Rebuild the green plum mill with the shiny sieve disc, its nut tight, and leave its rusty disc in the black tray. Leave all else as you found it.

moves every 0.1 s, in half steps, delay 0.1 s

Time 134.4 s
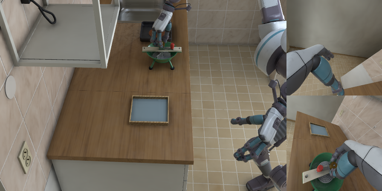C543 R512770640500600500432500427027t519531654i534577654m508579654e629668679 L575748456420558513504483599119t521514652i530370654m506370654e707695407

R499478498500498500500t501493499i500511500m500509500
R501474497500482500500t502496500i500508501
R500476500500460500500t502499500
R498488501499428498500m501502501
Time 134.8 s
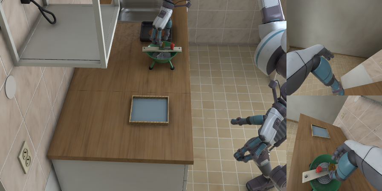C543 R513765639499600501442500418042t521526653i534588654m508588654e628672683 L575748455420558513504483598119t521514652i530370654m506370654e707696407

R498498501501400497500t501501500i499501500
R496504501501386497500
R496502501501382497500
R499500498501382497500
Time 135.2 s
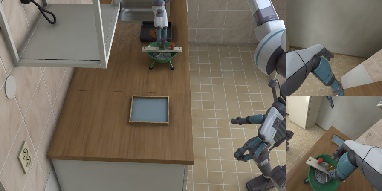C543 R512764640499600501525501403043t521526653i533589654m509589655e610691693 L575748456420558513504483599119t521514652i530370654m506370654e707695407

R499500498501382497500
R500502500501382497500
R500502500501382497500
R499502498503382497500
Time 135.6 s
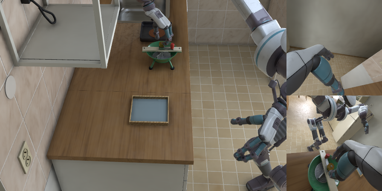C543 R512764640499600500583501445043t521526653i533589654m509589655e591698688 L575748456420558513504483599119t521514652i530370654m506370654e707695407

R499500498503382497500
R501500497503382497500e466480455
R499500498504386499500e487462456
R501500497504386499500e505456466
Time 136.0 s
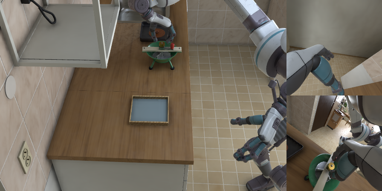C543 R512765640500600500597500524043t521526653i533589654m509589655e583694679 L575748456420558513504483599119t521514652i530370654m506370654e707695407

R501498497502386499500e526438464
R502498499502386499500e548416460
R503498501503384501500e558440491
R503498501503382501500
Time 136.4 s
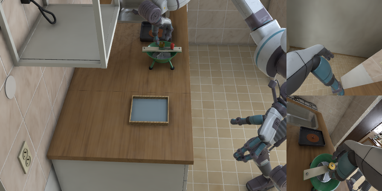C543 R512764640501600500539500592043t521526653i533589654m509589655e591682674 L575748455420558513504483598119t521514652i530370654m506370654e707695407

R501502502501382502500e573498553
R499502503500382500500e583508563
R501500497501384502500e592518570
R503500497501390502500e598514564
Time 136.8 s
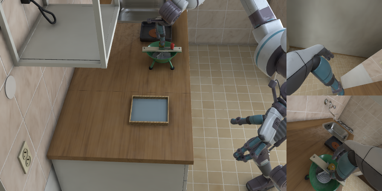C543 R512765640501600500458500591043t521526653i533589654m509589655e607684686 L575748456420558513504483598119t521514652i530370654m506370654e707696406

R503500497501396502500e603500547
R504500499499400503500e598524558
R502500499498402501500
R501502502498404501500
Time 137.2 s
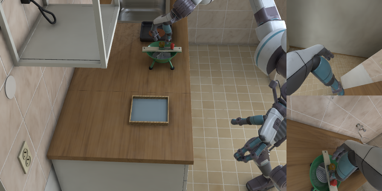C543 R513764640501600501413500549043t521526653i533589654m509589655e625690698 L575748455420558514504483598119t521514652i530370654m506370654e707696406

R499502503498410501500
R500502500498414501500
R499500498499420503500
R499500496499444503500
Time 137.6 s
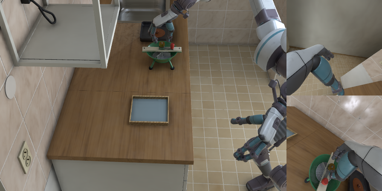C543 R512764640500600501401500489043t521526653i533589654m509589655e632708711 L575747456420558513504483598119t521514652i530370654m506370654e707696406

hold
hold
hold
R503514501m500498500
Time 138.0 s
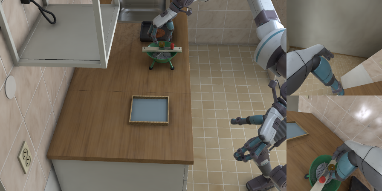C543 R512765640500600501402500479043t521526653i533589654m509589655e632712712 L575748455420558513504483598119t521514652i530370654m506370654e707695407

R504528505t500504500i500496500m500495500
R501530504t500508500i500493500m500492500
R501522502t500510500i500490500m500490500
Rt500510500i500490500m500494500
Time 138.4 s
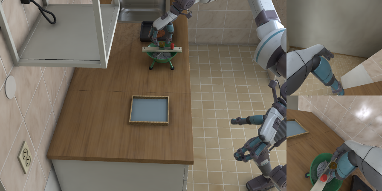C543 R513770640500600501402500479028t522533653i533582655m509581655e633712713 L575748456420558513504483599119t521514652i530370654m506370654e707695407

Rt500498500i500495500
Rt500499500i501500500
Rt502518494i499493497m499489495
R500502500499504498500t504536487i497484494m498481492
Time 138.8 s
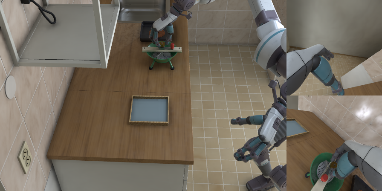C543 R513770640500600501402500479023t522535653i534577654m509579655e633712713 L575748456420558513504483599119t521514652i530370654m506370654e707695407

R500500500500530500500t504535487i497484494m499482492
R500500500500560500500
R499500498500576500500t503533488e474444467
R500500500500582500500t503538485i498482494m498480491e455458467
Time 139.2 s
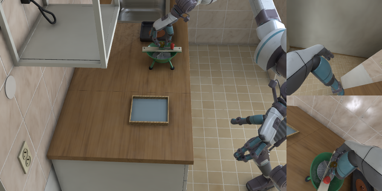C543 R513770640500600500402500522021t522536653i533576654m509578654e630703708 L575748455420558513504483599119t521514652i530370654m506370654e707695407

R500500500500586500500t504542481i497480492m498478489
R500500500502590499500t505546478i496478491m498476488
R500500500502590499500t505544479m499477489
R498500501502590499500t505543480i497478491e418458439
